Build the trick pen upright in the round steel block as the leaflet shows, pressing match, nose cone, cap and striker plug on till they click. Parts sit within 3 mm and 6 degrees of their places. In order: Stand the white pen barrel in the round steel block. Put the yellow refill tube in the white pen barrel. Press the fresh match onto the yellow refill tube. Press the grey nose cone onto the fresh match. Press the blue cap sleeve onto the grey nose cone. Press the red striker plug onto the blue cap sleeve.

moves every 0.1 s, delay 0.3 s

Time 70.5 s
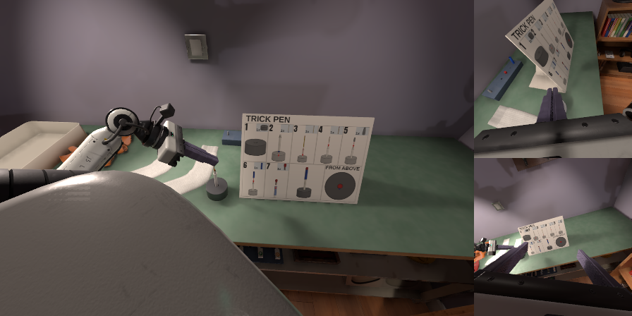C543 R578513257503558581590533473128e613526163 L484597351572567520527500404002e395584283 E546543

hold
hold
hold
L499501500
L499498500
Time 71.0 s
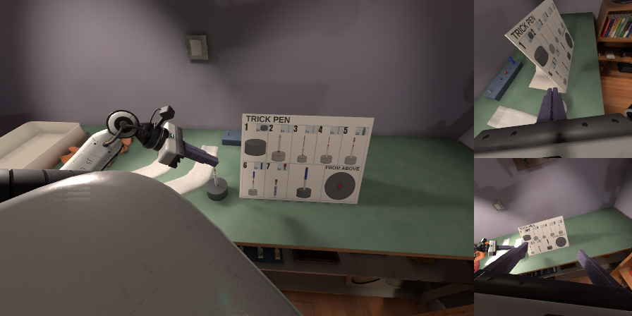C543 R578513257503558581590533473128e613526163 L484598351572566521527500404002e395584282 E546543

L501497501
hold
L500501501
L500503500
L500504500
L500505500
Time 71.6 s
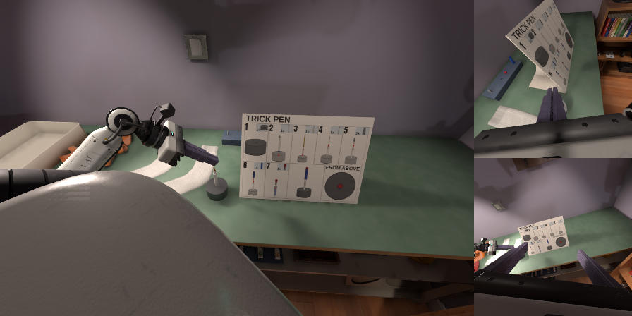C543 R578513257503558581590533473128e613526163 L484597351572567520527500404002e395584283 E546543

hold
hold
hold
L500505500
L500509500
